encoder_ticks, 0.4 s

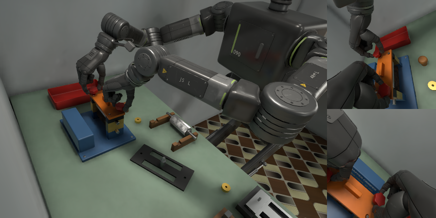R joints 61 30 -44 89 44 -80 21, 604 -159 141, -1 0 -100, 95 30 -1, 15, tips 16 26 124, 15 69 125, 6 43 74, -10 40 66, -21 39 60. L joints 87 20 -85 84 76 -55 11, 547 -42 140, 0 0 -100, -58 81 0, 14, tips 14 -26 124, 15 -68 126, 7 -43 73, -10 -41 65, -21 -39 59. Torso joints 255. Base. Camera 725 467 544, -45 -66 -60, -87 47 14
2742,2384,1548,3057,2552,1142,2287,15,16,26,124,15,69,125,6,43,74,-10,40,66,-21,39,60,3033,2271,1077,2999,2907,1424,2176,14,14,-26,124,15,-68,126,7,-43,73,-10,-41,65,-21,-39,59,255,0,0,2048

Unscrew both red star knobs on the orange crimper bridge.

2800,2371,1561,2855,2897,1150,1664,0,17,48,118,18,48,119,6,43,68,-10,40,60,-20,39,55,3038,2204,1054,3069,2602,1182,2838,0,17,-47,118,19,-44,118,7,-43,68,-10,-41,61,-20,-40,55,256,0,0,2048
